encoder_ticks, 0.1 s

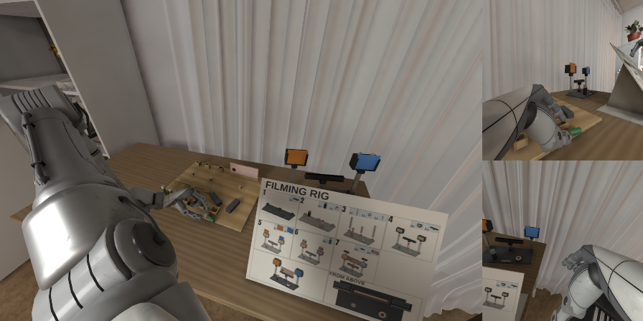R joints 69 57 -33 93 -100 82 -141, 649 -147 320, -10 28 -95, 98 21 -4, 104, tips 9 -10 133, 25 112 135, 7 113 135, -11 113 131. L joints 32 110 -111 119 66 60 35, 342 515 44, 38 -64 -67, -90 -9 -42, 11, tips 15 -31 134, 17 -70 136, 7 -47 80, -11 -43 71. Torso joints 667. Base. Head 46 33. Camera 121 71 586, 58 61 -55, 72 -69 0
2836,2700,1670,3106,905,2986,444,104,9,-10,133,25,112,135,7,113,135,-11,113,131,2409,3304,783,3407,2803,2735,2443,11,15,-31,134,17,-70,136,7,-47,80,-11,-43,71,667,0,0,2048,2576,2421

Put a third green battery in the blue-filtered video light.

2836,2700,1670,3106,905,2986,444,104,9,-10,133,25,112,135,7,113,135,-11,113,131,2411,3295,785,3412,2815,2728,2429,11,15,-31,134,16,-70,136,7,-47,80,-11,-43,71,667,0,0,2048,2575,2421
